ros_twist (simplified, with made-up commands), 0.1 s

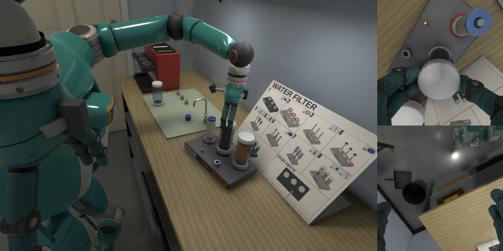R 261 -320 350, 0 0 -100, 0 100 0, 126, tips 0 -75 146, 12 74 147, -12 74 147. L 535 154 168, 0 -1 -100, 34 94 -1, 44, tips 0 30 145, 12 -31 147, -12 -30 147. Base. Camera 398 -477 571, -1 83 -56, 100 4 5

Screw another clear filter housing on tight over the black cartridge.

right_twist: {linear: {x: 0.000, y: 0.000, z: 0.000}, angular: {x: 0.00, y: 0.00, z: 0.00}}
right_gripper: {position: 0.126}
right_thumb: {thumb_x: 0.000, thumb_y: 0.000, thumb_z: 0.000}
right_index: {index_x: 0.000, index_y: 0.000, index_z: 0.000}
right_middle: {middle_x: 0.000, middle_y: 0.000, middle_z: 0.000}
left_twist: {linear: {x: 0.004, y: -0.004, z: -0.003}, angular: {x: 0.10, y: -0.05, z: -2.13}}
left_gripper: {position: 0.029}
left_thumb: {thumb_x: 0.000, thumb_y: 0.000, thumb_z: 0.000}
left_index: {index_x: 0.000, index_y: 0.000, index_z: 0.000}
left_middle: {middle_x: 0.000, middle_y: 0.000, middle_z: 0.000}
cmd_vel: {linear: {x: 0.000, y: 0.000}, angular: {z: 0.00}}
